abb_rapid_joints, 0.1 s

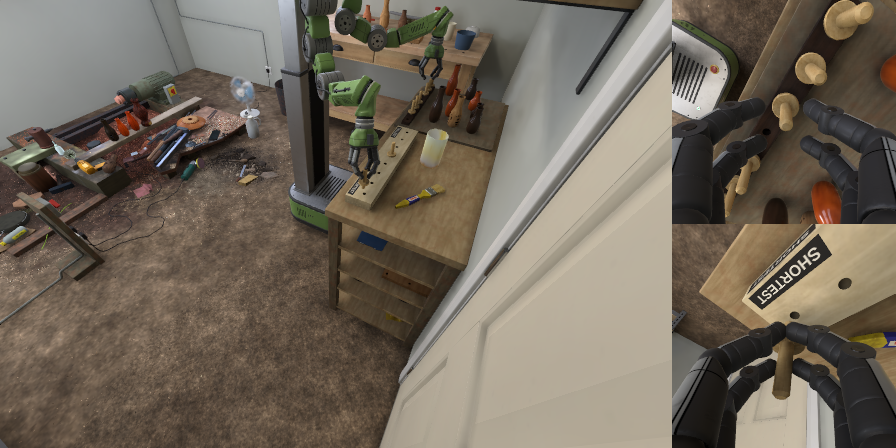R joints 39 -8 53 69 136 112 53, 455 -545 911, 20 -34 -92, 66 74 -13, 0, tips 19 -4 146, 18 9 146, -18 13 147, -18 -13 147. L joints 26 -29 83 59 119 149 -57, 415 363 928, 0 0 -100, 87 50 0, 31, tips 18 23 146, 18 -23 146, -18 -23 146, -18 23 147. Torso joints 724. Base. Camera 734 -1265 1514, -31 59 -75, 88 48 1
T_ROB_R: MoveAbsJ [39.1,-8.0,53.1,69.1,135.6,112.2,52.9], vmax, fine, tool0;
T_ROB_R: g_MoveTo 0.0;
T_ROB_R: Set_thumb [18.8,-4.4,146.2];
T_ROB_R: Set_index [18.4,8.6,145.9];
T_ROB_R: Set_middle [-18.4,13.0,147.0];
T_ROB_R: Set_ring [-18.4,-12.8,147.1];
T_ROB_L: MoveAbsJ [26.3,-28.7,82.9,58.8,118.9,148.9,-57.2], vmax, fine, tool0;
T_ROB_L: g_MoveTo 30.6;
T_ROB_L: Set_thumb [18.4,23.2,146.3];
T_ROB_L: Set_index [18.4,-23.4,146.1];
T_ROB_L: Set_middle [-18.4,-22.9,146.3];
T_ROB_L: Set_ring [-18.4,23.3,146.6];
Set_torso [723.8];
Set_base [0.0,0.0,0.0];

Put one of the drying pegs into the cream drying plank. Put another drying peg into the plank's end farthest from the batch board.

T_ROB_R: MoveAbsJ [38.9,-8.0,52.5,67.9,137.6,108.9,54.4], vmax, fine, tool0;
T_ROB_R: Set_thumb [18.8,-2.6,145.1];
T_ROB_R: Set_index [18.4,5.1,144.4];
T_ROB_R: Set_middle [-18.4,5.2,144.4];
T_ROB_R: Set_ring [-18.4,-5.5,144.0];
T_ROB_L: MoveAbsJ [24.9,-28.0,82.0,58.6,120.7,147.3,-53.8], vmax, fine, tool0;
T_ROB_L: g_MoveTo 31.0;
T_ROB_L: Set_thumb [18.4,24.0,146.7];
T_ROB_L: Set_index [18.4,-23.7,146.2];
T_ROB_L: Set_middle [-18.4,-23.2,146.4];
T_ROB_L: Set_ring [-18.4,23.9,146.6];
Set_torso [722.7];
Set_base [-0.1,0.1,0.0];
